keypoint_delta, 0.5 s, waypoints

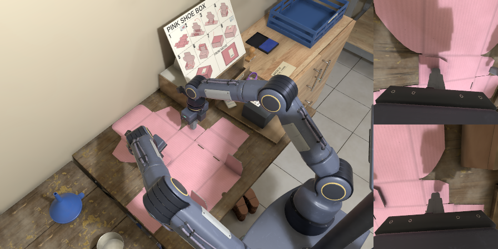R 30 1091 790, -4 100 -4, 68 6 73, 0. L -105 1104 644, 20 95 23, 65 -30 70, 0. Base. Camera 1124, 0 81 59, 100 0 0

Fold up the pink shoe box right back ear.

R519511521523503525529495531 L501506501504498502498501496 B500500500
